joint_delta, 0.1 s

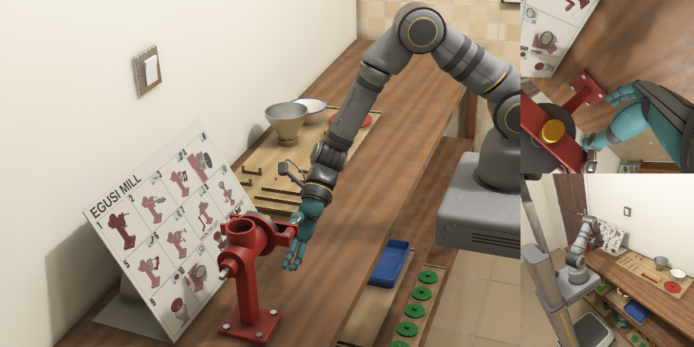R joints -17 41 9 110 89 40 33, 424 349 120, 1 100 0, 7 0 -100, 71, tips 14 0 105, 18 83 105, 3 84 105. Torso joints 583. Base. Camera -59 1409 909, 39 -79 -47, -91 -41 -8

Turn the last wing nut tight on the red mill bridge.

R502502507516522494470502t495497499i500500500m500500500 B500500500
